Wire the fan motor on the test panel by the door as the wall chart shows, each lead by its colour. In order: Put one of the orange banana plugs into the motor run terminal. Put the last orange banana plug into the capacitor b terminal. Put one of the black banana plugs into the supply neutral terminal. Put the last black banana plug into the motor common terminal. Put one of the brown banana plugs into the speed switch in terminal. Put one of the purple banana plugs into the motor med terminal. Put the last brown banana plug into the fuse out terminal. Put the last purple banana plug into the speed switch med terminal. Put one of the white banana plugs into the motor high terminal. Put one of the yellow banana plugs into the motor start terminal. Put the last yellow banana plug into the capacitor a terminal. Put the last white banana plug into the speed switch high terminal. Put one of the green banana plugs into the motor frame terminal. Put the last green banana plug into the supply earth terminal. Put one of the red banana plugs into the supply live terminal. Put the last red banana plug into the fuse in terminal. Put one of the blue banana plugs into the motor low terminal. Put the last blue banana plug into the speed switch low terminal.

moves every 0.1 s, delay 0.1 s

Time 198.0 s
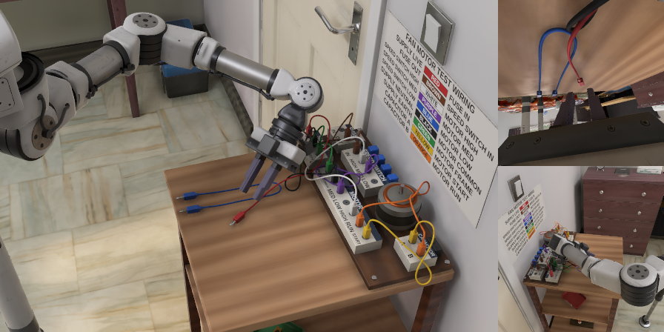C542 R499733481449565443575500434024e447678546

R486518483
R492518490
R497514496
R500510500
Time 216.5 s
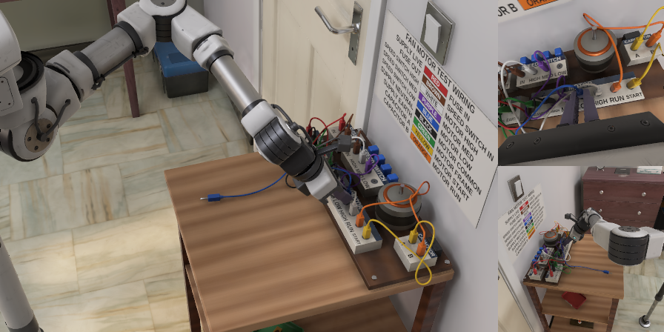C542 R549729478561577518528500404010e460658535

R500509500
R500512500
R500513500
R500511500499500502500
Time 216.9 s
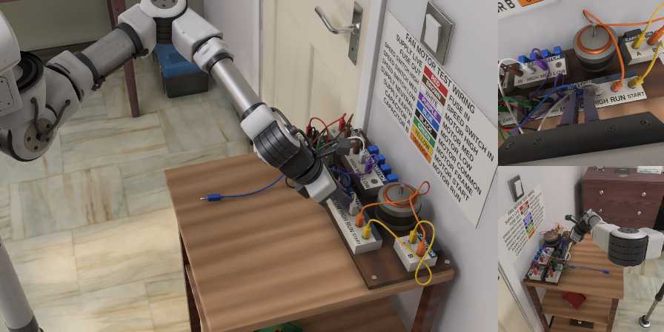C542 R549731478562577518528500404010e460659535

hold
R500512500
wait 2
R500507500500500502500
R500503500500500502510
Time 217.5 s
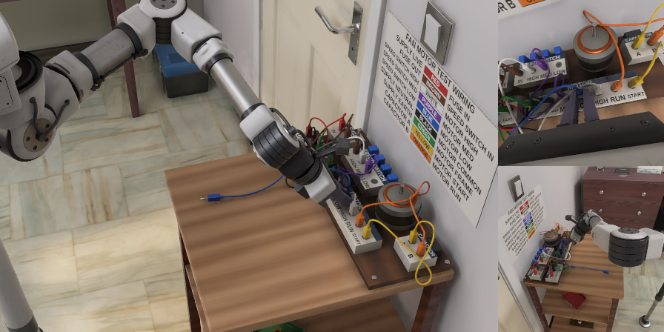C542 R549731478562577518528500404010e460659535

R500502500500500501507
hold
hold
R500500501
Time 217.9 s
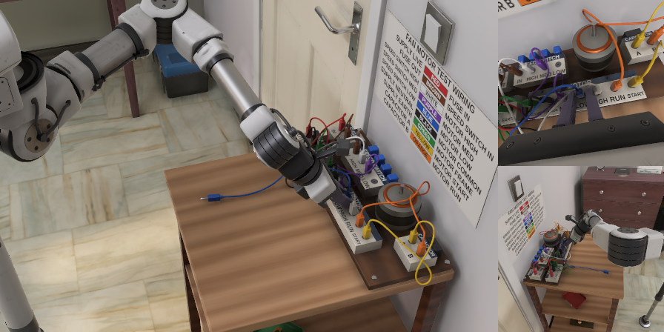C542 R549731478562577518528500404020e460659535

hold
hold
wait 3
R495494499
R487487497500500501500
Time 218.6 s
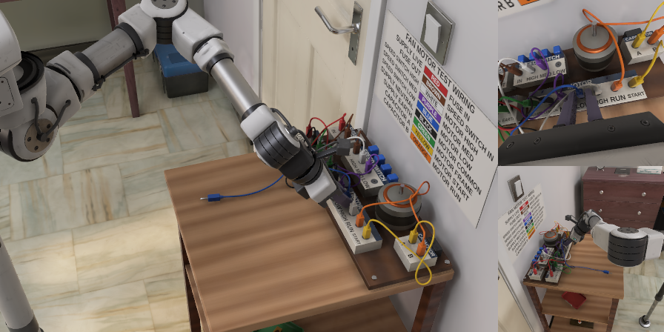C542 R549731478561577518528500404017e460659535

R473476496499500503500
R462469497498500506500
R455471502495501517500e474475511
R453479506492501529507e477480509
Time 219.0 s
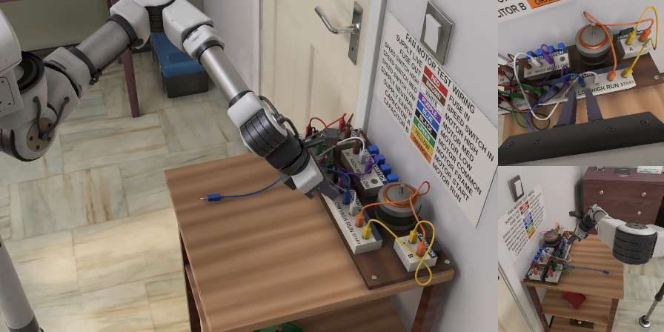C542 R540723477558580517528500404017e455652538

R454487511489502537500e483490507
R455492513488502540500e491501506
R456496515488502540500e498508504
R457498516489502540500
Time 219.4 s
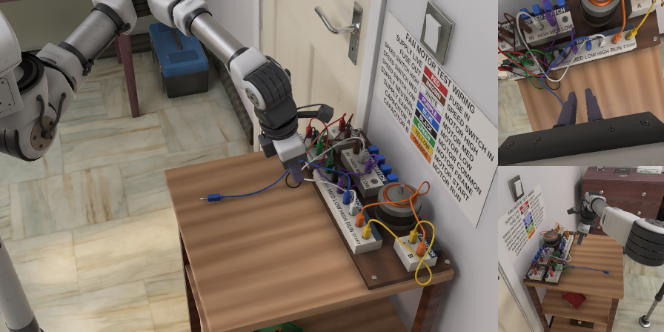C542 R522716481518598506526501403017e448647541

R458500517489502540500
R459503517489502540500
R461511517489502540500e517514493
R466519515490502539500e521508488
